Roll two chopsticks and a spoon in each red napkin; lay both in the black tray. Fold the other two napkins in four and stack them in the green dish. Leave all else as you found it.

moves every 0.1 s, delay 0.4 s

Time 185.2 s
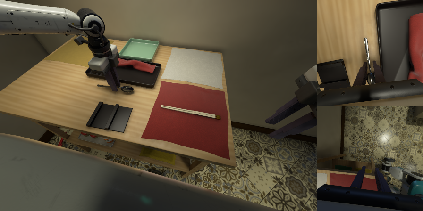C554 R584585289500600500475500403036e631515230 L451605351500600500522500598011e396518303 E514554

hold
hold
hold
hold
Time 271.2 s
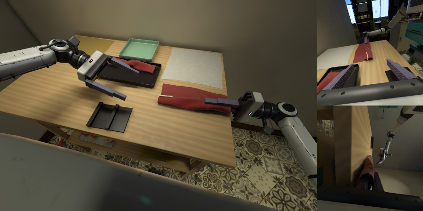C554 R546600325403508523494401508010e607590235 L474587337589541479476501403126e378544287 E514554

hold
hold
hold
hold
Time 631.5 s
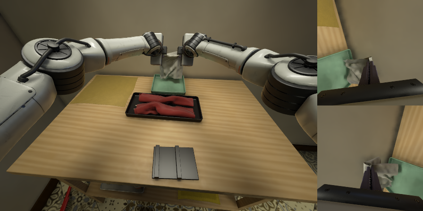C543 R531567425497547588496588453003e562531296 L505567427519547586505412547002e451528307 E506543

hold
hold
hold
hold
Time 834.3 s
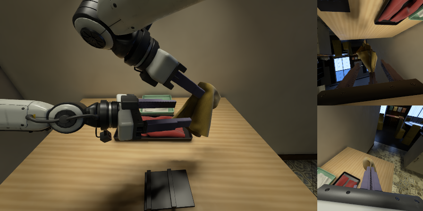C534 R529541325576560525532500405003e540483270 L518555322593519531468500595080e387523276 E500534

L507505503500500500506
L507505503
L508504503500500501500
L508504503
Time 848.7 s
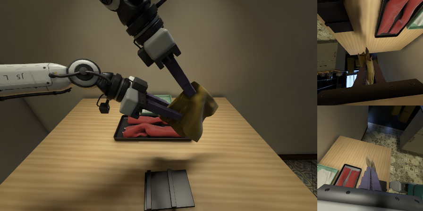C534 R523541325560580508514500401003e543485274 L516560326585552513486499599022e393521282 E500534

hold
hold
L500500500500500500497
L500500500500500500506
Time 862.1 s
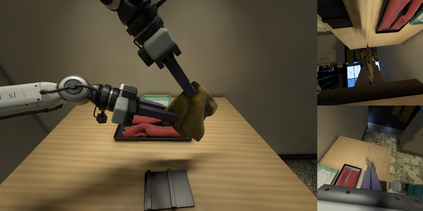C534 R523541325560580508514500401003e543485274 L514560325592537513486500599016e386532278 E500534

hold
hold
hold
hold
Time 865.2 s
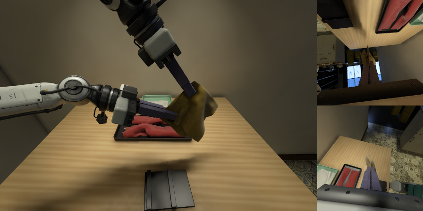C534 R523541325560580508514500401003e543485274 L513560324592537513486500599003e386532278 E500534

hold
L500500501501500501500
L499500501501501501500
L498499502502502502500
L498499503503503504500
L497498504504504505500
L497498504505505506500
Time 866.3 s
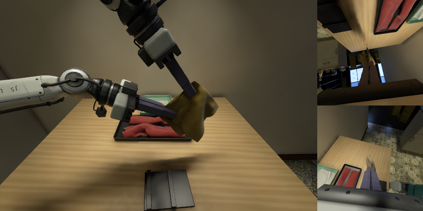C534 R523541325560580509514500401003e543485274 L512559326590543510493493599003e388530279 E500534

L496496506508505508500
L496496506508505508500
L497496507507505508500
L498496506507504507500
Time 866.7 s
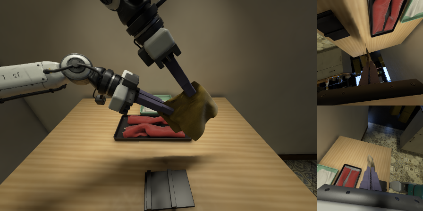C534 R523541325560580509514500401003e543485274 L510558329585553507502483598003e391525281 E500534

L497496505507504506500
L497496505506503506500
L498497504505503505500
L499498504505502504500
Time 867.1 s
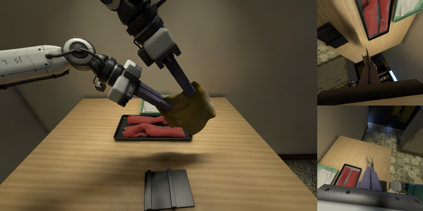C534 R523541325560580509514500401003e543485274 L509556331579560507511474596003e394522282 E500534

L499498503504501503500
L498499502502501502500
L499500501
hold
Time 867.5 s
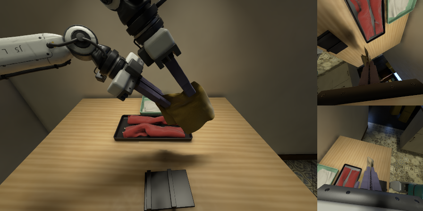C534 R523541325559580509514500401003e543485274 L508555333575566509518467593003e396518283 E500534

hold
hold
hold
hold
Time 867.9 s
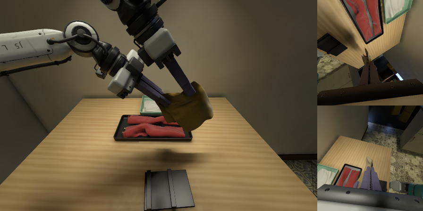C534 R523541325559580509514500401003e543485274 L508554333573567510520465591003e397517283 E500534

hold
hold
hold
hold
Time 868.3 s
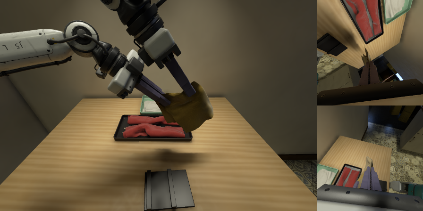C534 R523541325559580509514500401003e543485274 L508554333573567510520465591003e397517283 E500534

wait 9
R501500500500500499500 L500501499500498500500
R502500500500499498500 L500501498499497499500
R503500499500498497500 L502502497497495497500
R503499499501498496500 L503503496496494495500
R503499500501498495500 L504504494495493495500
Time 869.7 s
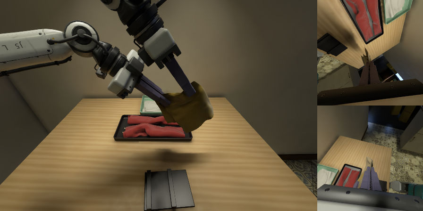C534 R523541325559580509514500401003e543485274 L508554333573567510520465591003e397517283 E500534

R503500500501497495500 L504504493494492494500
R504500500501497495500 L505503493494491494500
R504500500501497495500 L505503493494492494500
R504500500501498495500 L506503494495493494500
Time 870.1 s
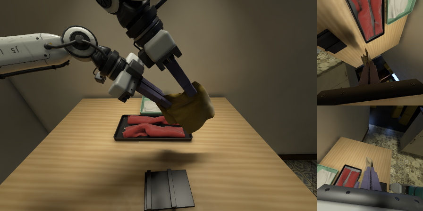C534 R524541325563577511517501401003e542485273 L509555332576564513511468594003e395518282 E500534

R503500500501498495500 L506504495495493494500
R503500499501497495500 L506504496497494495500
R504500500501497495500 L506503497499496495500
R504500500501497495500 L505502498500497495500
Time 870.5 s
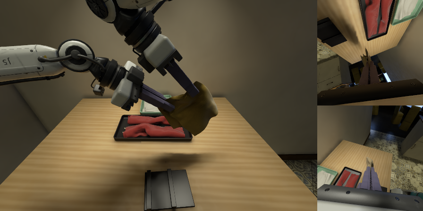C534 R525541325567573515521501402003e542484273 L511557329579559517498475597003e393518280 E500534

R503500500501497495500 L505502499500497495500
R503500500501497495500 L506502500501497496500
R504500500501498495500 L506502499501497496500
R504500500501498496500 L506502499501497496500
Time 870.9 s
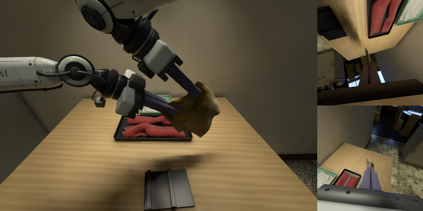C534 R527541325572567519525501403003e540484272 L514558327583552522487480597003e391517279 E500534

R503500500501497496500e497497495 L505502499501498496500
R502499500500498497500 L504501500500498497500e504491499
R501499500500499498500 L502501500500499498500e505490499
R501500500 L501500500e502494499
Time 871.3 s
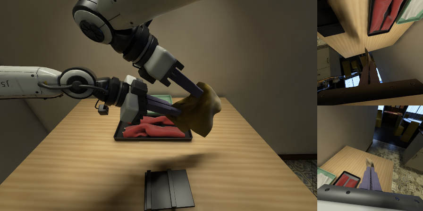C534 R528541325575562522528500404003e540484271 L516559327585547525482480596003e392516279 E500534

hold
hold
hold
hold
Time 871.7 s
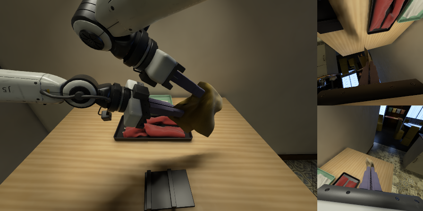C534 R529541325577558525531499405003e539483270 L518560327586542528479480596003e393512278 E500534

L500500500501500498500
L500500500501500496500
L499500500502499493500
L499500500503499492500
L500500500502500493500
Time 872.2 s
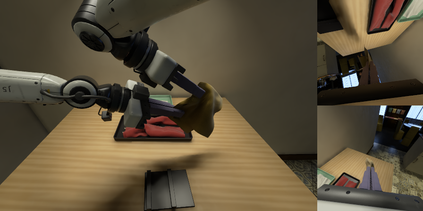C534 R529541325577558525531500405003e539483270 L518559327587541528479480596003e393513278 E500534

L500500501501500495510
L499500503501500497506
L499500502501500499509
L499500503500500500500
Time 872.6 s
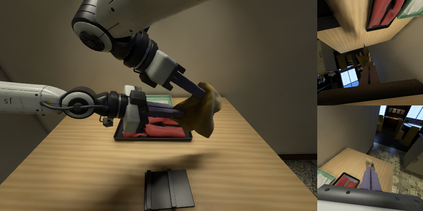C534 R529541325577558525531500405003e539483270 L518559327590531530476479595003e391519279 E500534

L499499503500500500508
L499499502
L499499502
hold
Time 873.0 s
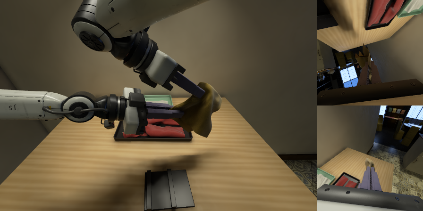C534 R529541325577558525531500405003e539483270 L518559328591529530475479595013e389522279 E500534

hold
hold
hold
hold
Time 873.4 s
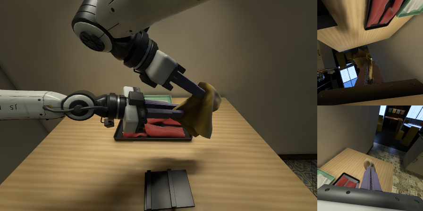C534 R529541325577558525531500405003e539483270 L518559329591529530475479595016e389524279 E500534

hold
hold
hold
hold
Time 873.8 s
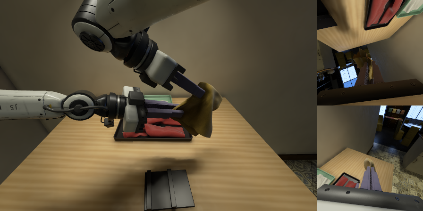C534 R529541325577558525531500405003e539483270 L518559329591529530475479595016e389524279 E500534

hold
hold
L500500500500500500503
L500500501500500500507
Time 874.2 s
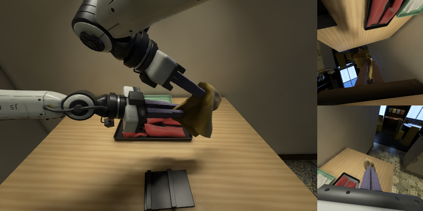C534 R529541325577558525531499405003e539483270 L518559329591529530475479595016e389524279 E500534

L500500502
L499500503500500500510
L499500504
L499499504500500500503
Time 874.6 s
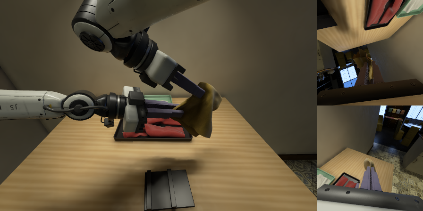C534 R529541325577558525531500405003e539483270 L518559329591529530475479595019e389524279 E500534

L499498503
L498499502
L497498501
L497498501
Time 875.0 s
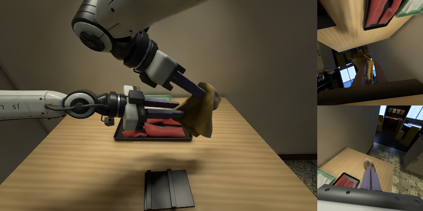C534 R529541325577558525531500405003e539483270 L517559330591529530475479595032e389526279 E500534

L497498500
L498498500
L498498500
hold
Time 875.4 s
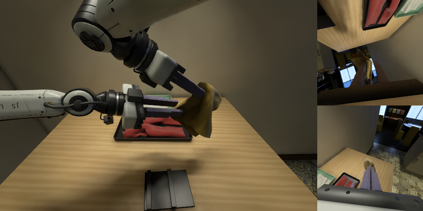C534 R529541325577558525531500405003e539483270 L516558331591529530475479595032e388528279 E500534

hold
hold
hold
hold
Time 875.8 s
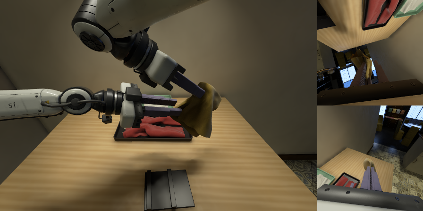C534 R529541325577558525531500405003e539483270 L515557331591529530475479595032e387528278 E500534

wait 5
L501500499500500500496
L502501497500500500484
L503501494
L504502492499500500482
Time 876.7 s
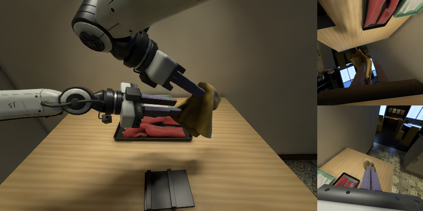C534 R529541325577558525531499405003e539483270 L515557331591529530475479595032e387528278 E500534

L504502493498499499500
L502501496498499498496
L502501496498499497500
L501502496497498497497
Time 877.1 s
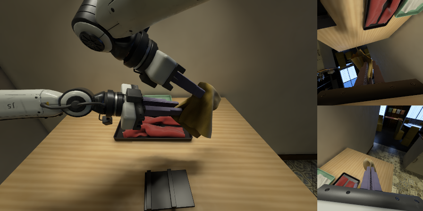C534 R529541325577558525531499405003e539483270 L517558329591529530475480595014e388525278 E500534

L502501496497498497500
L502500497497499497504
L501500498498499498500
L500500499499499499500
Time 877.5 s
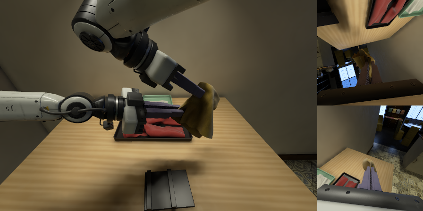C534 R529541325577558525531499405003e539483270 L518559327591526531472484595005e389522278 E500534

L501500499
hold
hold
L500500500500500500497
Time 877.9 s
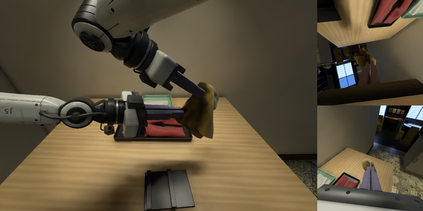C534 R529541325577558525531499405003e539483270 L518559326592524532470488595005e390520278 E500534

hold
hold
L500500500500500500504
hold
hold
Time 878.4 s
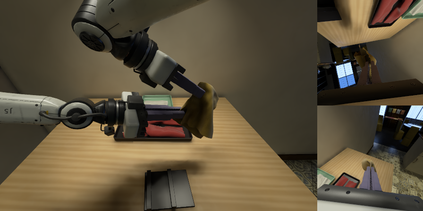C534 R529541325577558525531499405003e539483270 L518559326592525532470488595008e390520278 E500534

hold
hold
L500500500500500500490
hold
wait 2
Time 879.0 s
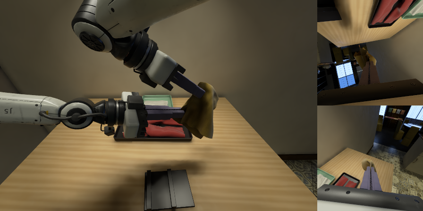C534 R529541325577558525531499405003e539483270 L518559326592525532470488595003e390520278 E500534

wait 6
R500500500500500501500
R500500500499500503500
R500501500498500506500
R499502500498500508500
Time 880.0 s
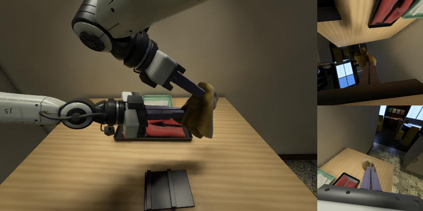C534 R529541325577558525531499405003e539483270 L518559326592525532470488595002e390520278 E500534

R499502500497500510500
R500502500496500511500
R500503500496500513500
R499503500496500514500
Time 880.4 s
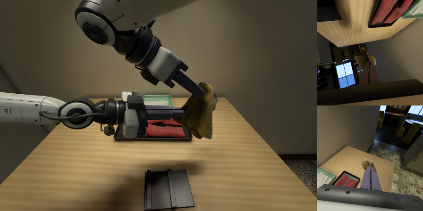C534 R529542325573565524531500405003e543482270 L518559326592525532470488595002e390520278 E500534

R499502499495500514500e522498501
R499502499495500513500
R499502500496500513500
R499502500496500512500
